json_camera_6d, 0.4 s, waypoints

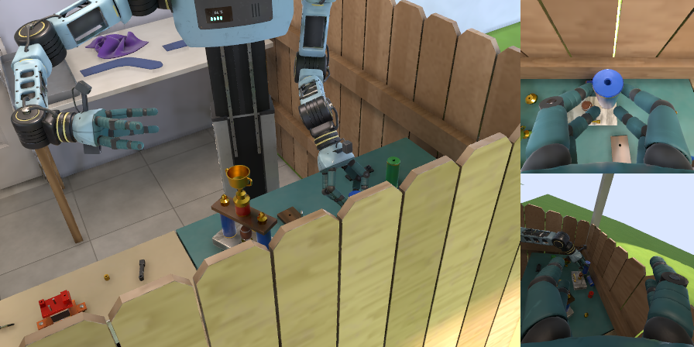R -227 -90 1007, 100 1 -2, -2 31 -95, 112, tips 19 -66 131, 19 66 131, -19 66 131, -19 -66 131. L 216 59 1216, 37 92 -7, -89 34 -31, 33, tips 18 25 131, 19 -24 131, -19 -17 130, -19 17 130. Base. Camera 1035, -8 -78 -62
{"right": {"position": [-0.227, -0.090, 1.007], "rotation": [0.000, -0.950, -0.313, -0.025, 0.313, -0.949], "gripper": 0.112, "thumb": [0.019, -0.066, 0.131], "index": [0.019, 0.066, 0.131], "middle": [-0.019, 0.066, 0.131], "ring": [-0.019, -0.066, 0.131]}, "left": {"position": [0.216, 0.059, 1.216], "rotation": [0.264, -0.181, -0.947, -0.889, 0.336, -0.312], "gripper": 0.033, "thumb": [0.018, 0.025, 0.131], "index": [0.019, -0.024, 0.131], "middle": [-0.019, -0.017, 0.130], "ring": [-0.019, 0.017, 0.130]}, "base": [0.000, 0.000, 0.000]}

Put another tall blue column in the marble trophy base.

{"right": {"position": [-0.228, -0.090, 1.007], "rotation": [0.002, -0.950, -0.312, -0.025, 0.312, -0.950], "gripper": 0.112, "thumb": [0.019, -0.066, 0.131], "index": [0.019, 0.066, 0.131], "middle": [-0.019, 0.066, 0.131], "ring": [-0.019, -0.066, 0.131]}, "left": {"position": [0.221, 0.105, 1.253], "rotation": [0.270, -0.176, -0.947, -0.884, 0.343, -0.316], "gripper": 0.018, "thumb": [0.018, 0.017, 0.129], "index": [0.018, -0.010, 0.127], "middle": [-0.019, -0.011, 0.128], "ring": [-0.019, 0.011, 0.128]}, "base": [0.000, 0.000, 0.000]}
